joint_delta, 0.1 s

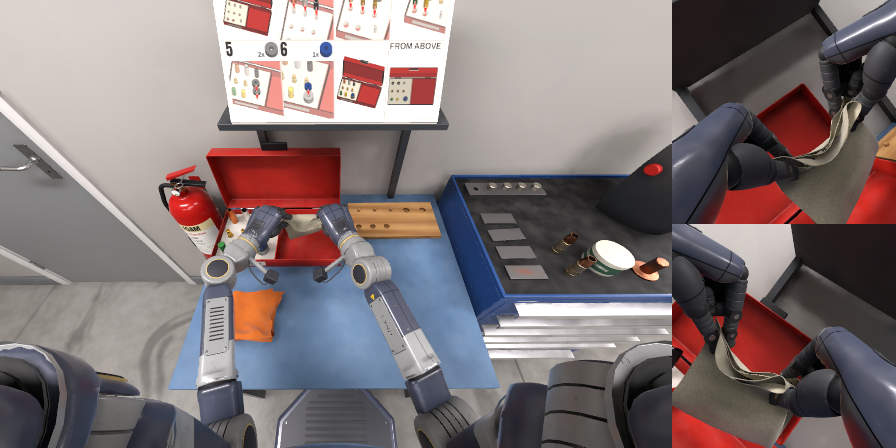R joints -56 7 34 89 -156 11 152, 553 44 1026, 66 34 -67, 59 32 74, 0, tips 15 39 126, 17 53 126, 6 45 67, -10 42 60, -21 40 54. L joints 87 -5 -74 96 72 -41 -77, 549 136 1027, 66 -33 -67, -60 30 -74, 0, tips 15 -39 126, 17 -54 126, 6 -45 63, -10 -43 56, -22 -42 51. Torso joints 716. Base. Head 0 52. Camera 108 0 1571, 62 0 -79, 0 -100 0

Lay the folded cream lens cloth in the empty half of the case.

R543517468476556499438501t501511497i501490497m500500500r500500500l500500499 L483578444476548578528500t502481494i502514495m500500500r500500500l500500500 B500500500
